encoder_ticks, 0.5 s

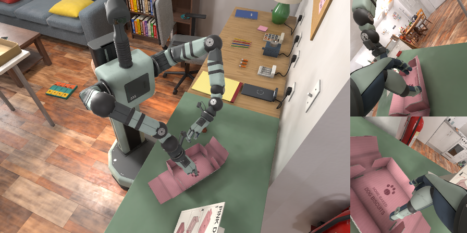R joints 130 11 36 92 25 -14 -5, 570 -60 95, -20 20 -96, 98 10 -19, 60, tips 13 -10 103, 13 88 104, 5 37 62, -8 34 55. L joints 129 32 25 107 -18 -28 -84, 469 65 103, 3 -31 -95, -9 95 -31, 44, tips 12 -11 104, 19 -68 106, 5 -68 105, -8 -34 56. Torso joints 625. Base. Camera 910 -441 1043, -49 43 -76, 67 74 0
3521,2174,2452,3090,2334,1890,1993,60,13,-10,103,13,88,104,5,37,62,-8,34,55,3518,2414,2329,3262,1840,1729,1096,44,12,-11,104,19,-68,106,5,-68,105,-8,-34,56,625,0,0,2048

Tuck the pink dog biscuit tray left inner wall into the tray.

3514,2173,2474,3038,2380,1815,2094,60,13,-11,104,13,89,104,5,37,63,-8,34,56,3518,2414,2329,3261,1840,1729,1096,44,12,-11,104,19,-67,106,5,-67,105,-8,-34,55,625,0,0,2048
